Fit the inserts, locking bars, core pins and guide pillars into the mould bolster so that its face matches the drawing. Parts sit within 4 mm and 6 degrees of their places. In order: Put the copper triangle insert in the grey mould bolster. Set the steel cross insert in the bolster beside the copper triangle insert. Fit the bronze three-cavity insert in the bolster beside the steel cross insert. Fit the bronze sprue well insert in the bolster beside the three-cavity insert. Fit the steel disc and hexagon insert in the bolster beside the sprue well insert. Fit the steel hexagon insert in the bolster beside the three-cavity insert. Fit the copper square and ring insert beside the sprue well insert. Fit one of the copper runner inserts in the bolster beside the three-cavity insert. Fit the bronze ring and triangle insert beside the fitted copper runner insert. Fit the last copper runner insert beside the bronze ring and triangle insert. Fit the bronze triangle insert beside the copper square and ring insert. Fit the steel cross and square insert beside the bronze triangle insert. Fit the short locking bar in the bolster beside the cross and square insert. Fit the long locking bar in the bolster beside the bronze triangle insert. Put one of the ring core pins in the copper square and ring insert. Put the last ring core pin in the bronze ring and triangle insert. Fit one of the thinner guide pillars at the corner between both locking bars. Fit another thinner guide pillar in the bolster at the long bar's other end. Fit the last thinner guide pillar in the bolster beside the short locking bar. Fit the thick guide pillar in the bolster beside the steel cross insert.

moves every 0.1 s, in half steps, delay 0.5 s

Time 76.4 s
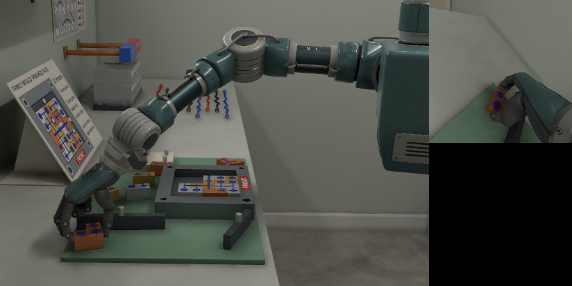C517 R439628502500600500405500469050t515514624i523578625m506578625r490540559l479540554e518548564

R502478501r500502499
R505454504
R514424516499502502500
R528408533500506500500
R546422558500510500500
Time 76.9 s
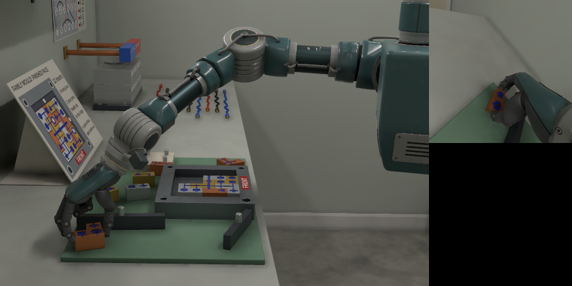C517 R439628502500600500405500469049t514514624i523578625m506578625r490542556l478542551e518547564

R560452577500512500500
R569480588501514498500e543462585
R569490588501514498500e545472579
R569496588501514498500e551476578
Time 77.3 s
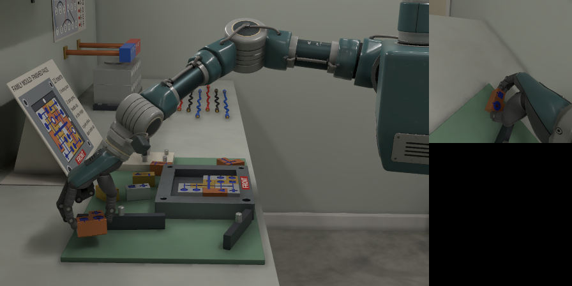C517 R442616506500600500404500471050t515513624i524578625m506578625r490543556l478542551e520539570

R569498588501514498500e554484575
R569496588502514499500e558488574
R570494586502514499500e563490571
R570496586502514499500e568492569
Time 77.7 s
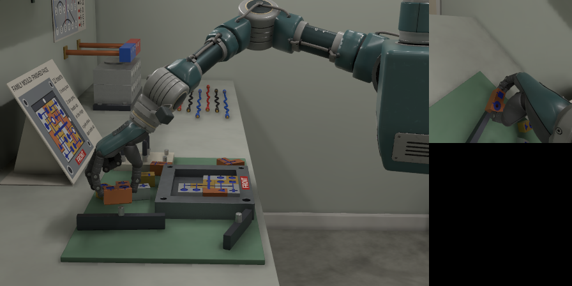C517 R453610520500600500402500479050t515513624i524578625m506578625r490543556l478542551e526532583

R568498585501514498500e573500568
R566500585501514498500
R562504577500514500500e576530563
R549512557502510501500e559536548
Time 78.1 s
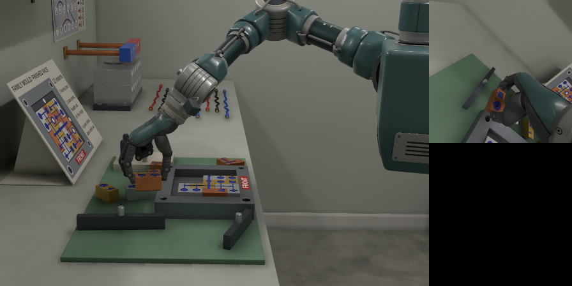C517 R468610541500600500401500490050t515513624i524578625m506578625r490543556l478542551e541528604

R532516536502506499500
R515508514
hold
hold
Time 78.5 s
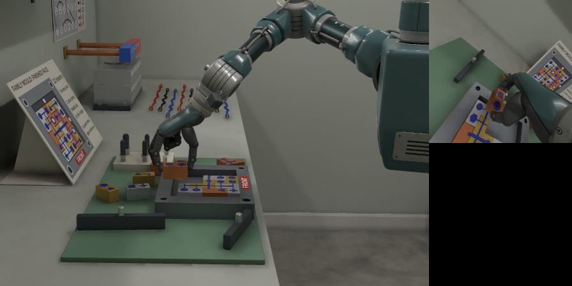C517 R480610557500600500400500499050t515513624i524578625m506578625r490543556l478542551e553528614

hold
hold
hold
hold
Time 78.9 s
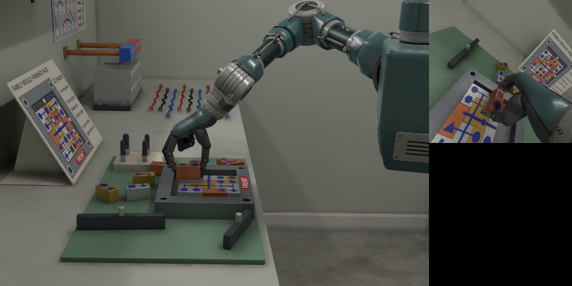C517 R485614565500600501400500503050t515513624i524578625m506578625r490543556l478542551e562534621

R499496496
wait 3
R499496498
R494498498501502498500
R492498498
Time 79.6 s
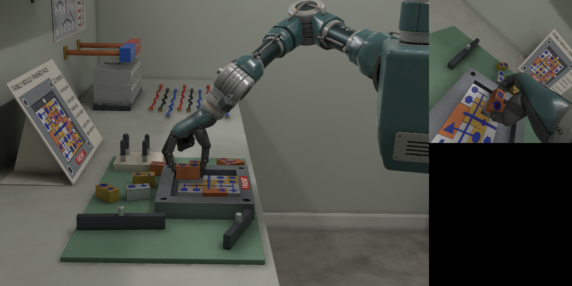C517 R485614564500600501400500503050t515513624i524578625m506578625r490543556l478542551e562534621

R493502496
R495514496t504535491
R499528498
R501530496
R504524495
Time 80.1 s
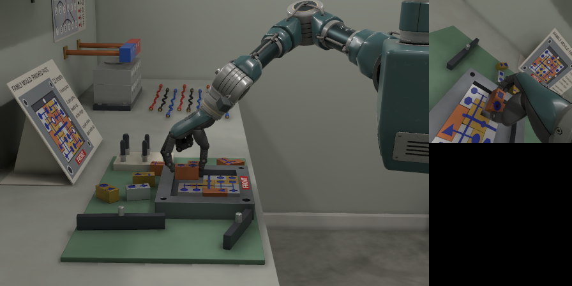C517 R484614564501600501400501503050t515513624i524578625m506578625r490543556l478542551e560534621

R502512492
R503504490
R501500490
hold
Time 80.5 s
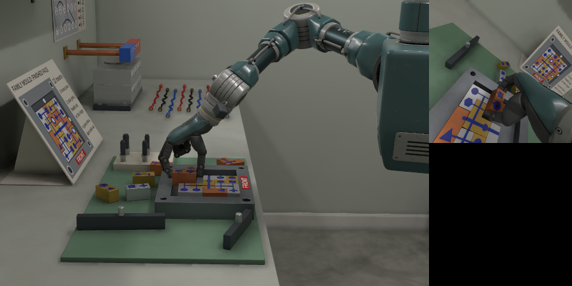C517 R483619564501600501400501503050t516513624i524578625m506578625r490543556l478542551e559536620

R502496494
hold
hold
hold
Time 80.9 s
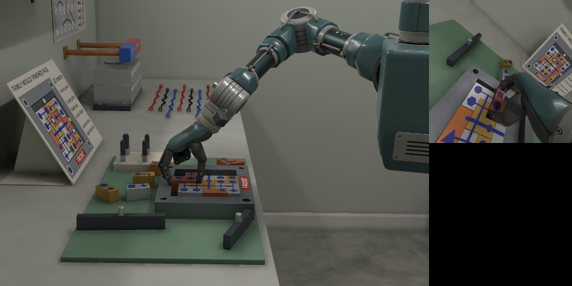C517 R483622564501600501400501503050t515513624i523578625m506578625r490543556l478542551e557538620

hold
R501500496t502518498i500491499m499490498
Rt501500500i500499500m500499500
Rt500499500i500501500m500501500
R503498497501500496500t500499500i500502500m500502500
R502496501499500489500t500499500i500503500m500502500e494482492
R499494502499498481500t500499500i500503500m500503500
R499492502498496477500t500496500i500506500m500506500r500498504l500499503
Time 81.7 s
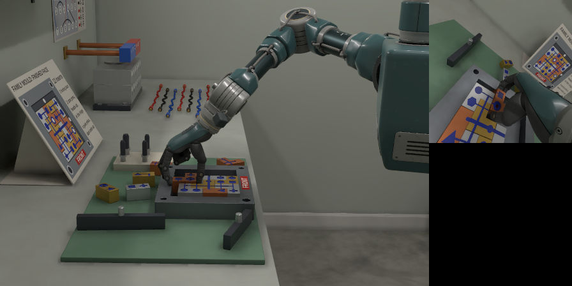C517 R483622563501600501400501503050t514512625i524577625m506578625r490543556l478542551e557538620

R500492500498496477500t501498500i500504500
R513496499t501499500i500502500m500503500r500498507l501498506
R526500497500500494500t501501500r500500504l500499503e512506510
R530502496m500499500r500500504l500500503e518520517
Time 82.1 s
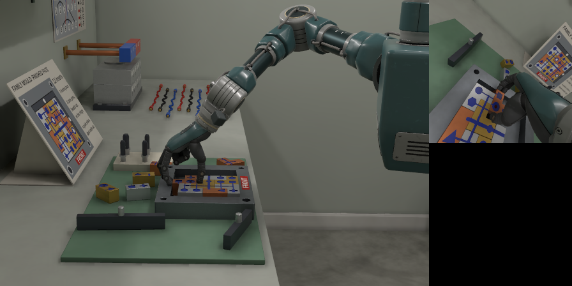C517 R483621563505600501400505503055t514510625i524580625m506580625r490543556l478542551e556537619

R526504497t500501500m500497500r500500502l500500502e515520514
R518504497500500500500t500501500i500497500m500496500r500500502e510512509
Rr500500502e503508503
R501502498i500496500m500495500l500500501
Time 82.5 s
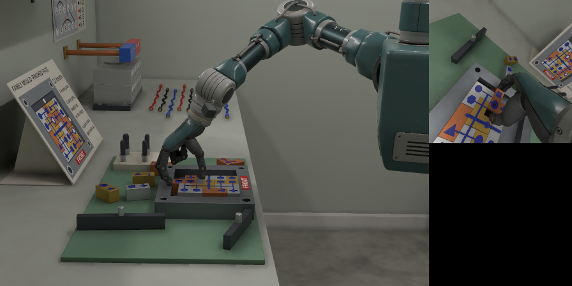C517 R485620563518598500402518501064t515508625i524586625m506587625r490541562l479540556e555533617

R494500500r500499501
R494500498r500499501
Ri499500500
R501498498i500501500m500501500l501499501
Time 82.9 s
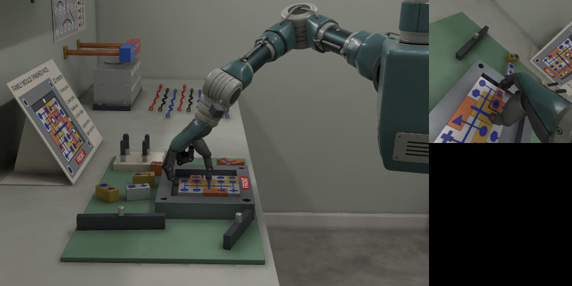C517 R488621563518598500402518501062t515509625i524586625m506586625r490541564l478540558e557536619

Ri500502500
R501498498m500502500
hold
hold
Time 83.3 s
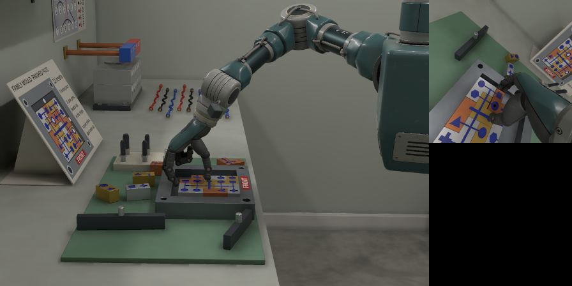C517 R487621564519598500402519501058t515509625i523583625m506582625r490540566l478540559e557536619

R500478500t500495500i500506500m500506500
R498460508t500492500i500508500m500508500
R483458539500504506500
R469472574501508511500e538496521
R458484598503510513500e536504520
R454492606503510513500e532512519
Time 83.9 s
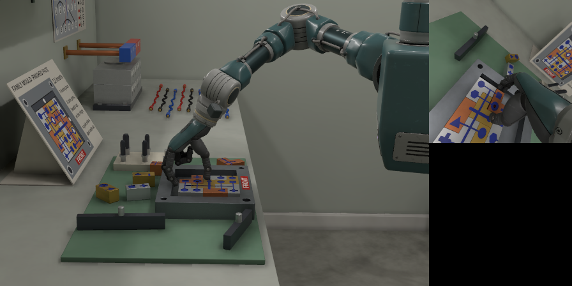C517 R487621564519598500402519501060t515509625i524584625m506584625r490540566l479539559e557536619

R452498605503510513500e525516515
R455500604501510513500e520516512
R458508598501508513500e514522510
R463518589501508513500e501520504
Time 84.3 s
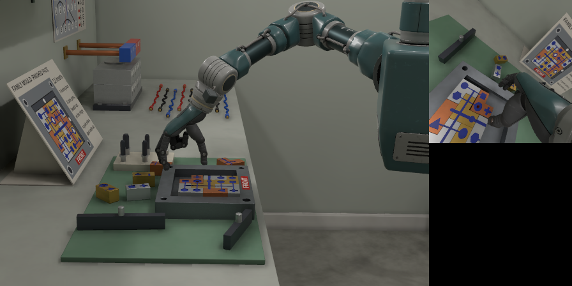C517 R481613577513599500401513505075t515502625i524592625m506592625r490540566l479539559e563534622

R472530563502506509500e494520500
R485532533503504505500
R495522509501502502500
R500506500
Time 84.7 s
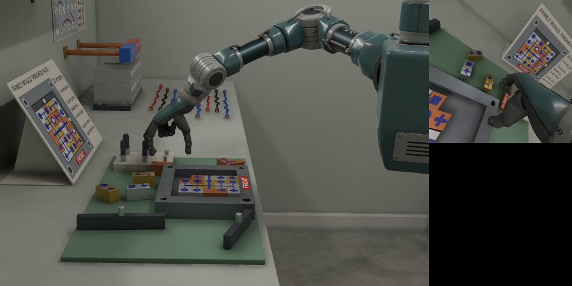C517 R472613596505600499401505511076t515501625i524592625m506592625r490540566l479539559e567537625

hold
hold
hold
R502516499t500504500i500495500m500495500
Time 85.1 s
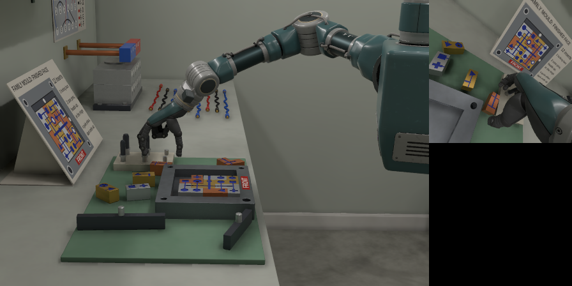C517 R467619608501600500401501515076t515501625i524592625m506592625r490540566l479539559e566541625

R502532501501498502500
R502538501t500504500i500495500m500495500
R501532498t500504500i500495500m500495500
R501518496t500504500i500495500m500495500
Rt500504500i500495500m500495500
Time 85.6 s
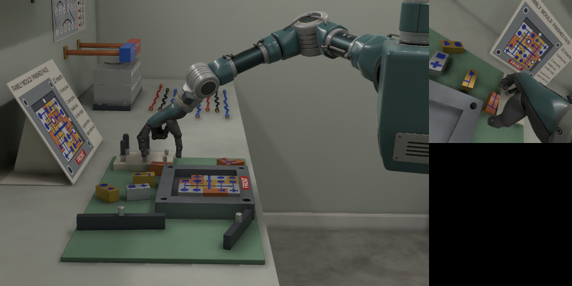C517 R467620608500600500401500515076t515501625i524592625m506592625r490540566l479539559e566541625

Rt500504500i500495500m500495500
Rt500504500i500495500m500495500
Rt500504500i500499500m500498500
Rt500504500i500501500m500501500
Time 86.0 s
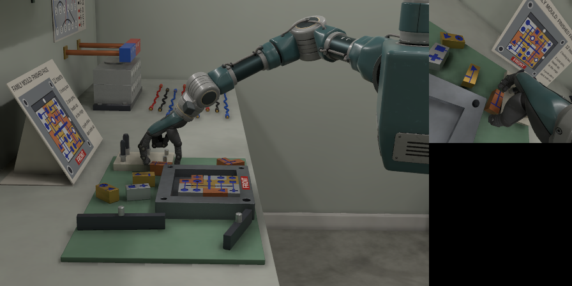C517 R467627609499600500401499514066t515506625i524586625m506586625r490540566l479539559e565544625

Rt500501500i500499500m500499500
Rt500511499i500494499m500493498r500500498l500500499
Rt501521497i499488499m500487497r500500497l500500497
Rt502529494i499485498m500485496l501500497
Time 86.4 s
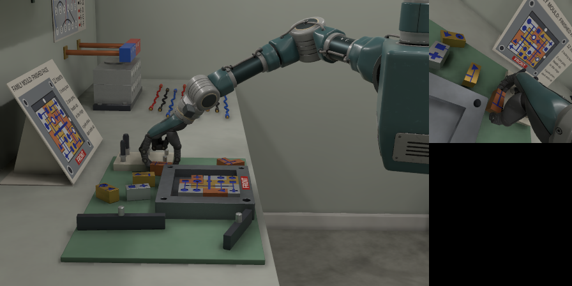C517 R467628609499600501401499514055t515511625i524580625m506580626r490540566l479539559e565545625

Rr500500497
Rt502530493i499485497m500484496r500500497l501501498
Rl500500498
Rm499484496r500500497l500500498
Rt503529494i498485498r500500497l500500498
hold
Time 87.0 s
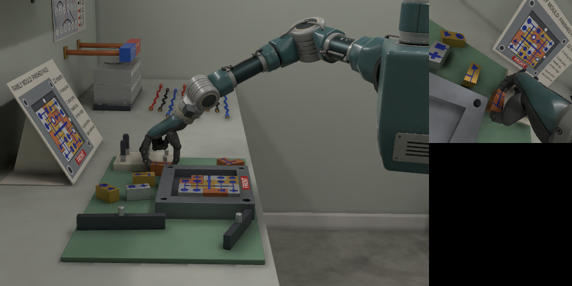C517 R467628609499600501401499514050t515514624i524579625m506579625r490540563l479539557e565545625

Rr500501497l500501498
hold
hold
R502478494m500485496r499501499l500501499
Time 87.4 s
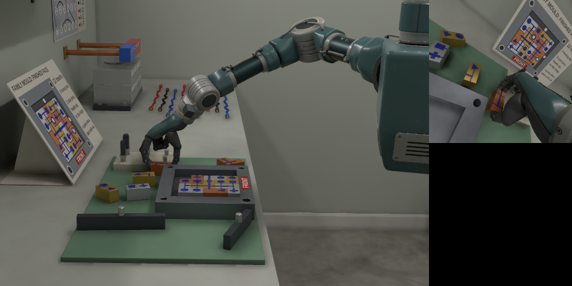C517 R467628609499600501401499514050t515514624i524578625m506579625r490540560l479539554e565545625

R504456493
R514426485e521466506
R532414474502498501500r500502499l500501499e535462510
R554426455500494500500
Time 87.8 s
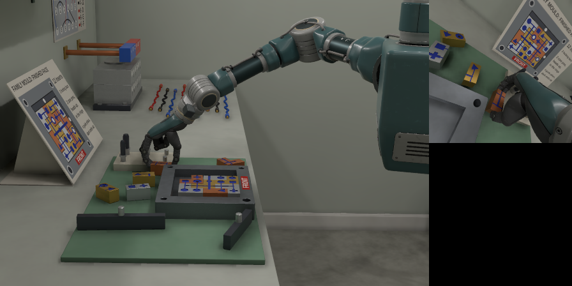C517 R467628609499600501401499514050t515514624i523578625m506578625r491541557l479540552e565545625

R574452444500492500500
R584478436500492500500
R587490433500492500500
R588498431501492498500e550508514
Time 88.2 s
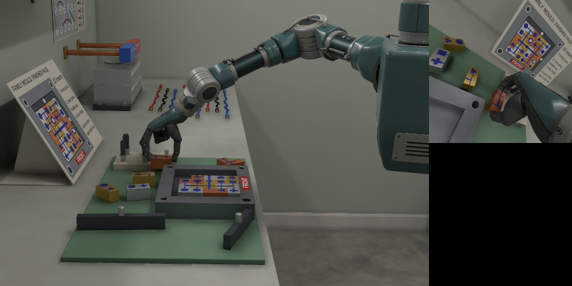C517 R468621608499600501401499514050t516514624i523578625m506578625r490541557l478541552e568542626

R586498430501490498500e545506510
R585502432501490498500e543508510
R580508437498492499500e536514506
R561514453498494499500
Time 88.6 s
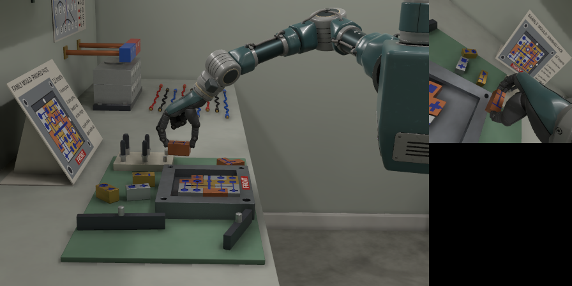C517 R481610598498600501401498510050t516514624i523578625m506578625r490543556l478542551e579539629

R538518469
R517512484
hold
Rt501530493
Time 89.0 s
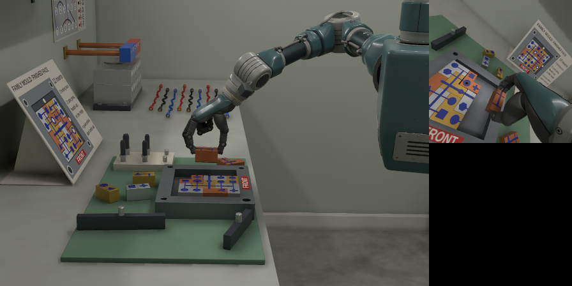C517 R499610584498600501400498503050t516514624i523578625m506578625r490543556l478542551e588540632

hold
hold
hold
hold
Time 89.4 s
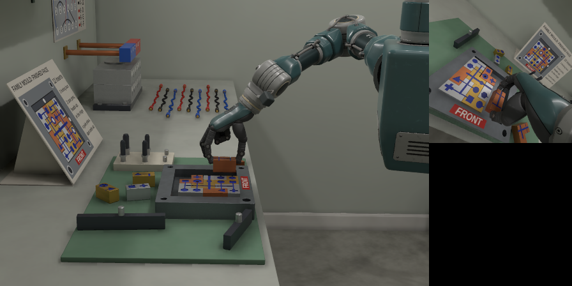C517 R507613578498600501400498501050t516514624i523578625m506578625r490543556l478542551e591543632

R501498498
hold
R502498499
hold
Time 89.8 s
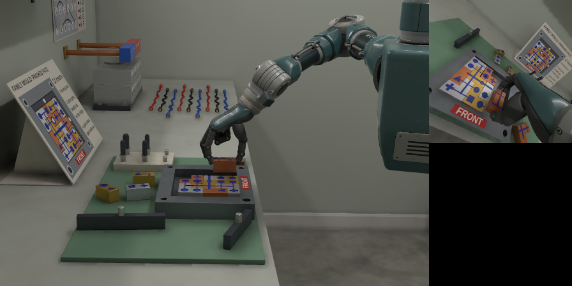C517 R507613578499600500400499501050t515514624i523578625m506578625r490543556l478542551e591543632

hold
R502498501497500497500
R504502501491500495500
R504514501e515520504
R502526499e505520504
R503530497
R502524494
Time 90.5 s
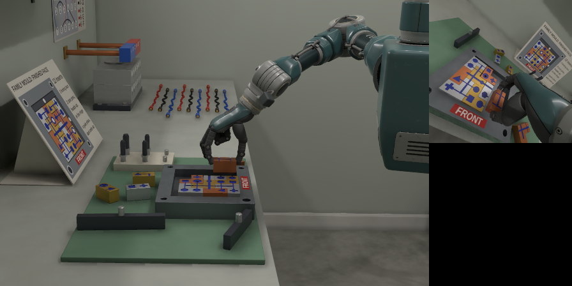C517 R507613578499600500400499501050t515514624i523578625m506578625r490543556l478542551e592543632

R504514493
R505506491
hold
R504498495
